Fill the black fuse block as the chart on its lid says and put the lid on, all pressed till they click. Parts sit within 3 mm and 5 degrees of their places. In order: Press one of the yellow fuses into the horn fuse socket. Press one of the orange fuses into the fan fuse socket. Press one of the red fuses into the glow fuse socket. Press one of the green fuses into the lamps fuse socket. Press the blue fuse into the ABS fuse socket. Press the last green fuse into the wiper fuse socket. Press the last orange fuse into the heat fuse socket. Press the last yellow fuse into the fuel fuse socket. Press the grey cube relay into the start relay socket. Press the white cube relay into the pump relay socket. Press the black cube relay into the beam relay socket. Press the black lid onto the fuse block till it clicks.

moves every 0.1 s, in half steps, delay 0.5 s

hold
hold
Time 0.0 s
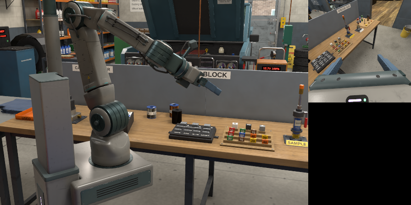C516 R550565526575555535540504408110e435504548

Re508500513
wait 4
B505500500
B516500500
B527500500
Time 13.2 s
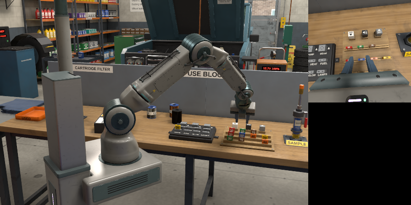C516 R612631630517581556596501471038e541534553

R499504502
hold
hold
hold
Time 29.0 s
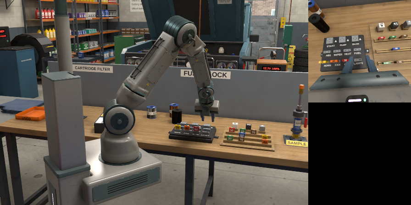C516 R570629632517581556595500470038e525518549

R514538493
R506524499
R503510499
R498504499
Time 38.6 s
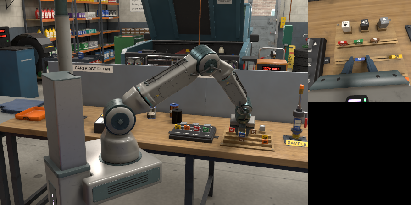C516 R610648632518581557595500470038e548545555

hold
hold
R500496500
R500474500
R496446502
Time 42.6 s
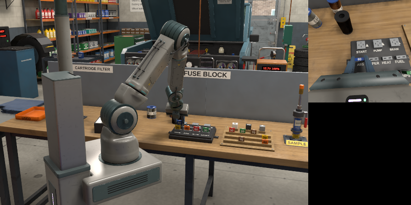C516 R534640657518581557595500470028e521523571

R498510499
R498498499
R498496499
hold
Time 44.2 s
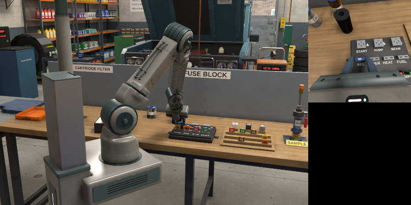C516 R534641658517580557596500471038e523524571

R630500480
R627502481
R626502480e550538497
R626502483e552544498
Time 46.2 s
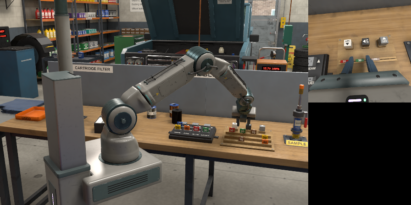C516 R615641646518580558596500471038e546547567

R500526500
R500518500
R500512500
hold
hold
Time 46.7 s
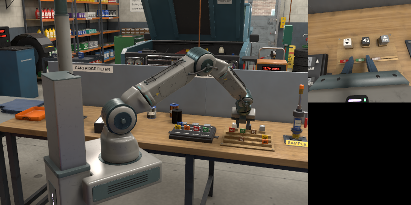C516 R615643646518580557595500470038e546548567

hold
R500500500500500500462
hold
hold
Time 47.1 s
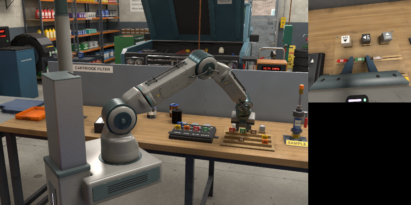C516 R615648646518580557595500470038e548551567

hold
R500484500
R500460500
R487434501
R465418503
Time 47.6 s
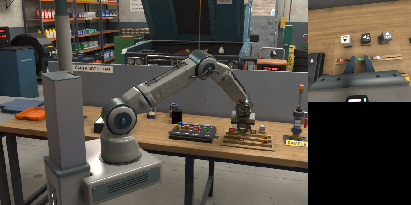C516 R615648646518580557595500470028e548551567

R435426508
R406454512
R389482516
R385494515
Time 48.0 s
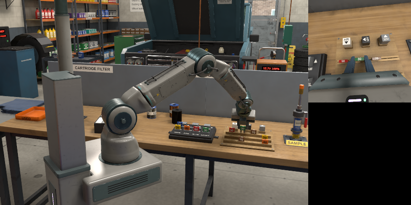C516 R615642646518580557595500470028e546549567

R383498514
R383500514
R383500514
R383500514
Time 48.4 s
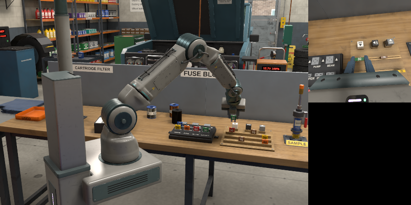C516 R599630648518580558595500470028e537534566

R387504514
R393510513
R412522509500498500500
R443534506
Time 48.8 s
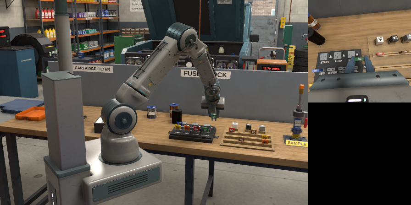C516 R575630651518580557595500470028e527524564

R473534504
R492524502
R497512501
hold
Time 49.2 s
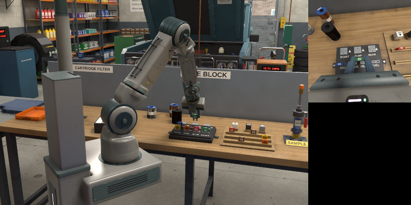C516 R551631653518580557595500470028e521519565

hold
hold
hold
hold
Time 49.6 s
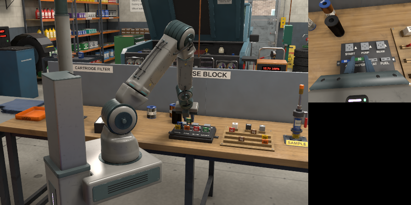C516 R546637654518580557596500470028e525522565

R501504498
R501508498e504506501
R500512500e506508502
R500512500e511510502
R500516500e516514501
R498522499e521518502
R498528499e523522505
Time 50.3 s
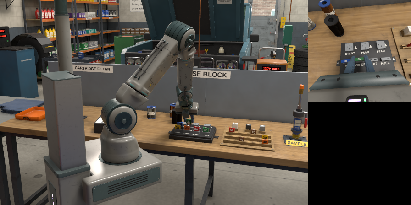C516 R546638654518580557596500470028e526523565

R498530499e522522507
R500530500499500502500e516520508
Re507514507
hold
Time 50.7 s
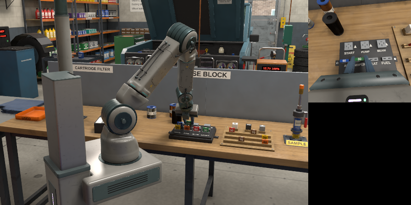C516 R546640654518580557596500470028e528525565

hold
R498508499
R498498499
R498496499
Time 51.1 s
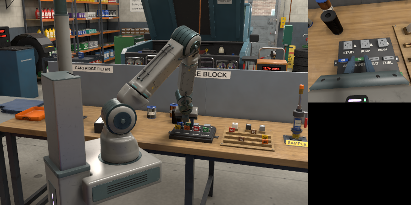C516 R546643654519579559595499470028e531528565

hold
hold
R498496499499500502510
hold
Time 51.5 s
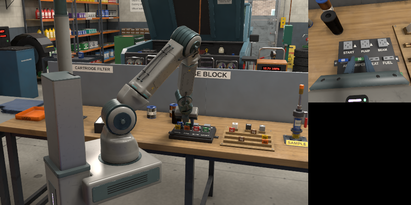C516 R546643654519579559595499470028e531528565

hold
hold
R503486499
R502460501
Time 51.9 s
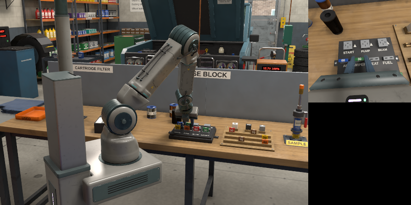C516 R546643654518580558595500470028e529527566

R518442490
R548440474
R579456456
R596478448
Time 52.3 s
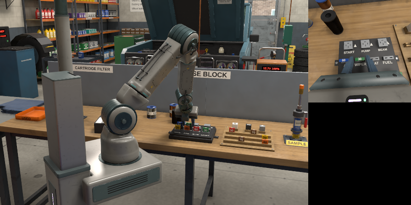C516 R546642654518580557595500470038e529526566

R603496446
R605502447
R603500446
R604500444
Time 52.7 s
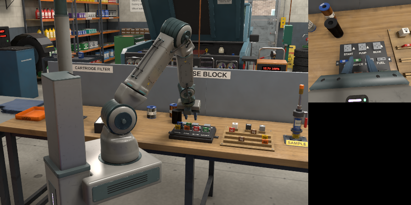C516 R550632652518580557595500470038e521519563

R606500445
R606502445e541532470
R603500446
R604502444
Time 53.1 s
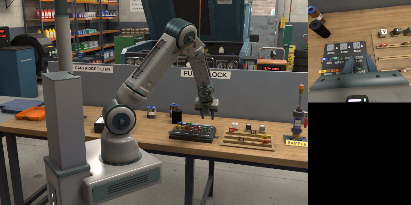C516 R569629642518580557595500470038e526521555

R605504447
R605508447
R599516448
R595526450
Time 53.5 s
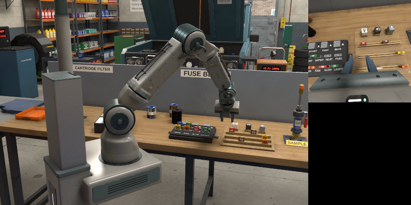C516 R594629630518580557595500470038e534526549

R576536461
R548544474
R521538490
R507524497
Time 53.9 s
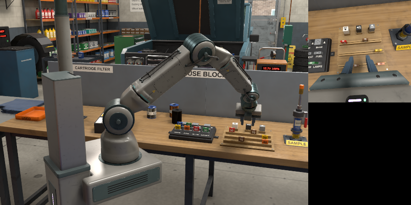C516 R616630618518580557595500470038e543535545

R500510500
R497506501
hold
hold
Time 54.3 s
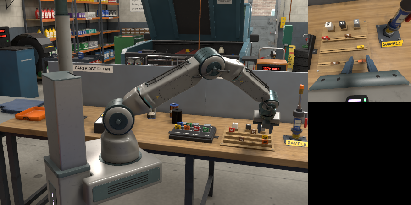C516 R631637610518580557595500470038e551547544

hold
hold
R500514500
R499526502
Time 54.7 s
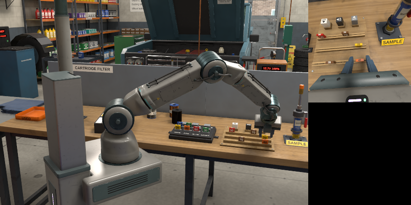C516 R632640609518580557595500470038e552550544

R501532503
R501526503
R500518500
R498510499
hold
